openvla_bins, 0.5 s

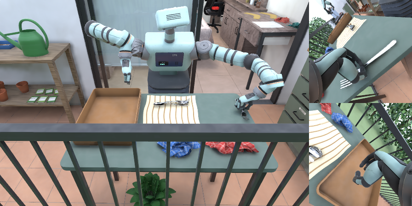R -127 -107 990, 3 72 69, -3 69 -72, 7, tips 15 25 91, 15 54 92, 6 36 62. L 450 38 1015, 2 81 59, 100 -1 -3, 0, tips 15 -29 91, 16 -44 92, 6 -36 58. Base. Camera 1468, -2 -81 -59

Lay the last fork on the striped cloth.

128 128 128 128 128 128 25 128 128 128 128 128 128 128 128 128 128 123 124 128 128 128 0 128 128 128 128 128 128 128 128 127 128 128 128
